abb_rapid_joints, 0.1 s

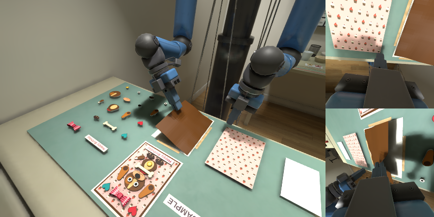R joints 0 -3 112 35 -101 19, 431 -87 93, 9 57 -82, -13 -81 -57, 1. L joints -17 -9 118 9 -106 11, 364 96 53, 0 -16 -99, -14 -98 16, 0. Torso joints 755. Base. Camera 866 81 423, -72 -37 -59, -47 89 1
T_ROB_R: MoveAbsJ [-0.4,-2.8,112.3,35.2,-100.9,18.7], vmax, fine, tool0;
T_ROB_R: g_MoveTo 0.9;
T_ROB_L: MoveAbsJ [-16.6,-8.5,117.6,9.1,-106.1,11.3], vmax, fine, tool0;
T_ROB_L: g_MoveTo 0.0;
Set_torso [755.1];
Set_base [0.0,0.0,0.0];

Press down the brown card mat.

T_ROB_R: MoveAbsJ [1.1,-3.6,109.2,34.9,-98.4,15.3], vmax, fine, tool0;
T_ROB_R: g_MoveTo 0.0;
T_ROB_L: MoveAbsJ [-20.6,-1.9,110.2,13.1,-102.6,16.0], vmax, fine, tool0;
